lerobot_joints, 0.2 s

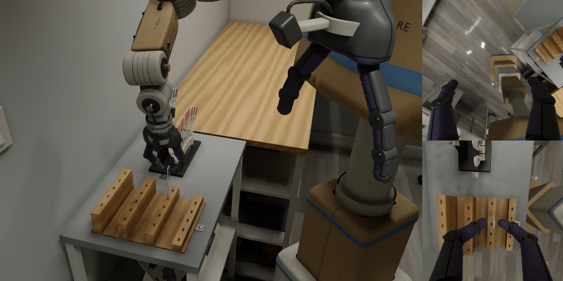R joints 75 31 -114 80 -69 -7 6, 339 -337 138, -15 -15 -98, -70 71 0, 19, tips 0 -18 146, 0 18 147. L joints 135 18 -108 97 -83 41 -106, 369 178 536, 0 0 -100, 0 -100 0, 126, tips 0 75 146, 0 -74 147. Torso joints 724. Base. Camera 672 441 770, -43 -72 -54, -87 50 2
{"right_j1.pos": 74.6, "right_j2.pos": 31.4, "right_j3.pos": -113.9, "right_j4.pos": 80.0, "right_j5.pos": -68.9, "right_j6.pos": -6.7, "right_j7.pos": 6.0, "right_grip.pos": 15, "right_thumb_x.pos": 0.0, "right_thumb_y.pos": -18.0, "right_thumb_z.pos": 146.0, "right_index_x.pos": 0.0, "right_index_y.pos": 17.6, "right_index_z.pos": 146.7, "left_j1.pos": 134.5, "left_j2.pos": 18.2, "left_j3.pos": -107.9, "left_j4.pos": 96.6, "left_j5.pos": -83.3, "left_j6.pos": 41.2, "left_j7.pos": -105.8, "left_grip.pos": 100, "left_thumb_x.pos": 0.0, "left_thumb_y.pos": 74.6, "left_thumb_z.pos": 146.0, "left_index_x.pos": 0.0, "left_index_y.pos": -74.0, "left_index_z.pos": 146.6, "t1.pos": 723.6, "forward.pos": 0.0, "left.pos": 0.0, "turn_left.pos": 0.0}

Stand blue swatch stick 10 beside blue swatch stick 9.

{"right_j1.pos": 74.6, "right_j2.pos": 31.6, "right_j3.pos": -114.0, "right_j4.pos": 80.0, "right_j5.pos": -68.8, "right_j6.pos": -6.8, "right_j7.pos": 5.8, "right_grip.pos": 15, "right_thumb_x.pos": 0.0, "right_thumb_y.pos": -17.4, "right_thumb_z.pos": 146.1, "right_index_x.pos": 0.0, "right_index_y.pos": 17.3, "right_index_z.pos": 147.0, "left_j1.pos": 134.5, "left_j2.pos": 18.1, "left_j3.pos": -107.9, "left_j4.pos": 96.6, "left_j5.pos": -83.3, "left_j6.pos": 41.2, "left_j7.pos": -105.8, "left_grip.pos": 100, "left_thumb_x.pos": 0.0, "left_thumb_y.pos": 74.6, "left_thumb_z.pos": 146.0, "left_index_x.pos": 0.0, "left_index_y.pos": -74.0, "left_index_z.pos": 146.6, "t1.pos": 723.6, "forward.pos": 0.0, "left.pos": -0.1, "turn_left.pos": 0.0}
